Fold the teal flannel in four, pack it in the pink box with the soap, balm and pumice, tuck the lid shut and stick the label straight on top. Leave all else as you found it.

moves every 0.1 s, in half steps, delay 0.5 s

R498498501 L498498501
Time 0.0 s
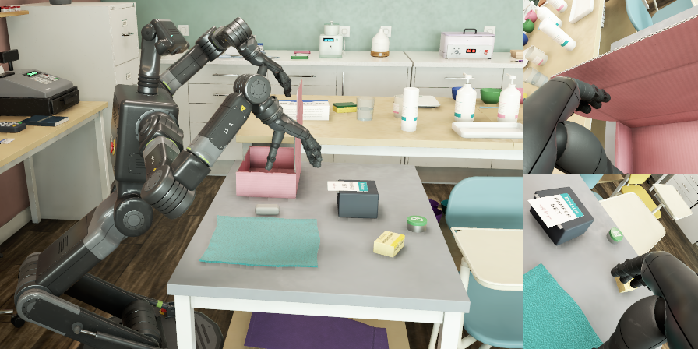C520 R518617586500600500596500529096t515488623i521606624m504606625r487607622l472604602e447621550 L507596703500600500404500471096t515512623i521394624m504394625r487393622l472396602e456563769

hold
L496500500496500501500
L493504494491500504500
L489510487483500507500e498504507
L483514479478500511500e497502508
L478516472471500514500e496504512
L471516466464500518500e499508513
L467514459457498521500e497510519
L460512453453496527500e495512521
L453504448446492532500e494514524
L450494445439488537500e495518526
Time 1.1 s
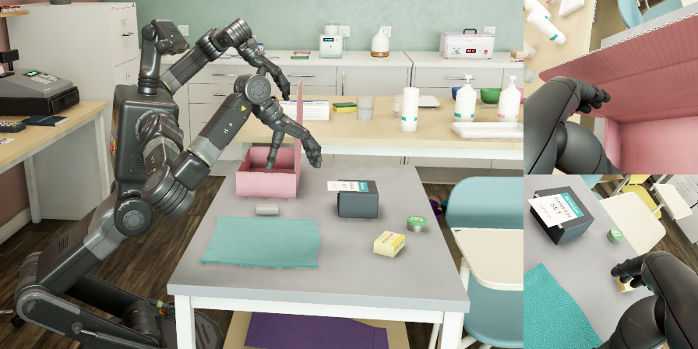C520 R518617586500600500596500529096t515488623i521606624m504606625r487607622l472604602e447621550 L505599699494599489405491471096t515512623i521394624m504394625r487393622l472396602e456565771

L447482443435484543500e493520531
L446468446431480549500e493522531
L449452447428476557500e491522532
L456436453424470564500e488524535
L468422463423466572500e488526535
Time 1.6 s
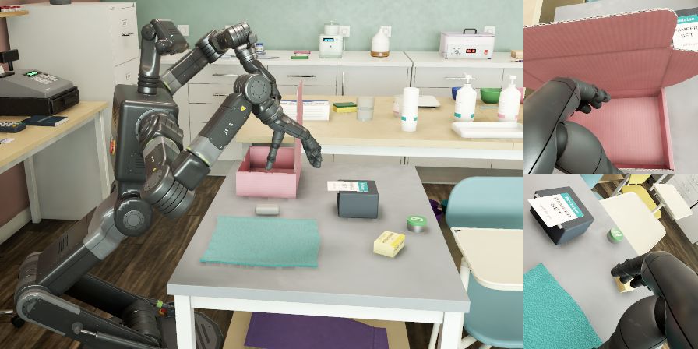C520 R518617586500600500596500529096t515488623i521606624m504606625r487607622l472604602e447621550 L495601687475584452411461477096t515512623i521394624m504394625r487393622l472396602e454568777

L480410476421462579500e484526536
L499402492422460585500e481528540
L519400510423456593500e479530540
R499496503 L541400527421454600500e481532538
L559406545420452607500e478530537
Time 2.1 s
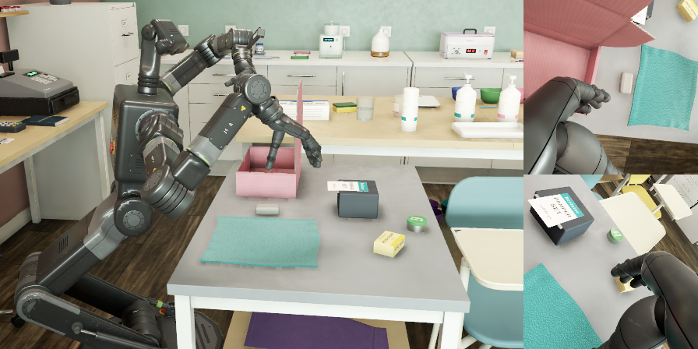C520 R518617586500600500596500529096t515488623i521606624m504606625r487607622l472604602e447621550 L483589672463529411442419498096t515512623i521394624m504394625r487393622l472396602e452573785

L574418561420450612500e475522534
L582430575421452615500
L583452583423454615500
L579474589423456615500
L570498595422458613500
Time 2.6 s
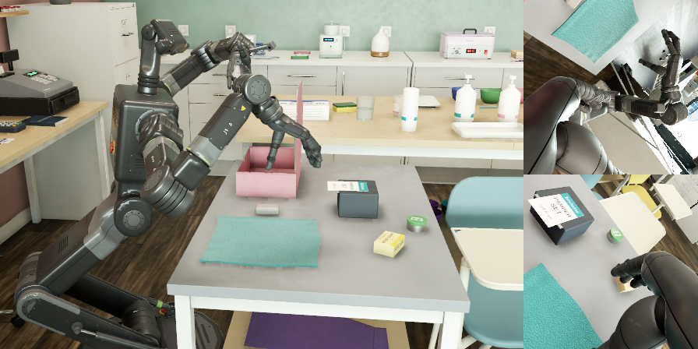C520 R518617586500600500596500529096t515488623i521606624m504606625r487607622l472604602e447621550 L489563672506454411503411546096t515512623i521394624m504394625r487393622l472396602e447579794

L555522596424458608500
L542546595427458604500
L527564590428458602500
L512578585431458598500e475502514
L498588581434456593500e475502514
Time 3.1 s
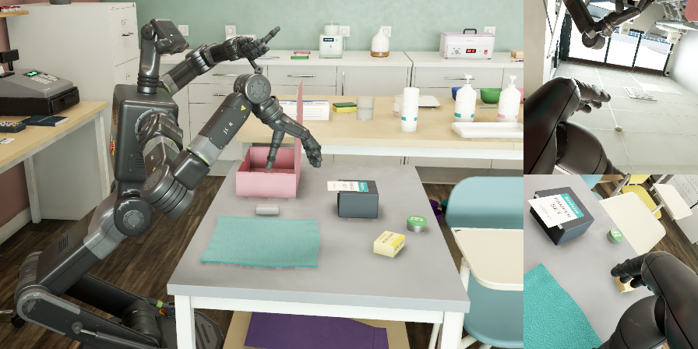C520 R518617586500600500596500529096t515488623i521606624m504606625r487607622l472604602e447621550 L511551693583458463531480593096t515512623i521394624m504394625r487393622l472396602e441581800

L479590573442454588500
L464590566446452582500
L453590560453452577500
L444584554457452571500
L439576546466456565500
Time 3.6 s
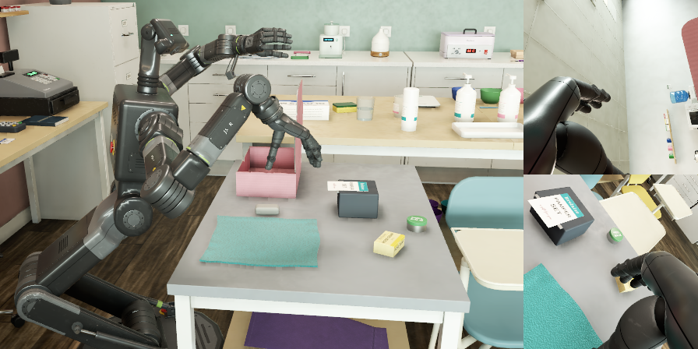C520 R518617586500600500596500529096t515488623i521606624m504606625r487607622l472604602e447621550 L520568715595531501484547587096t515512623i521394624m504394625r487393622l472396602e435583804

L435570543472458560500
L433562537478460554500
L434552535482462548500e491506506
L440540528486466540500
L448534525490472534500
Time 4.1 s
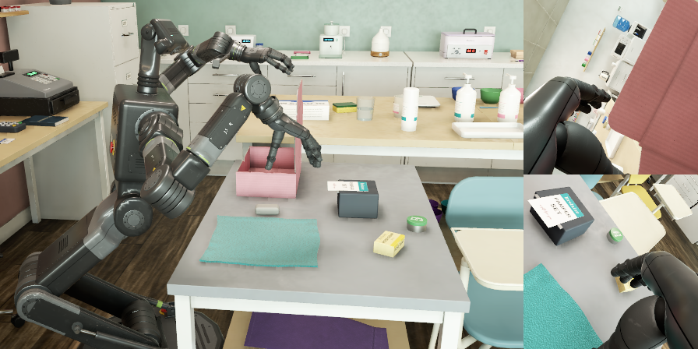C520 R518617586500600500596500529096t515488623i521606624m504606625r487607622l472604602e447621550 L509591730555583507425546547096t515512623i521394624m504394625r487393622l472396602e429584807

L454526520492476529500
L462520517496482523500
L471512514498486516500
L480508510500492511500
hold
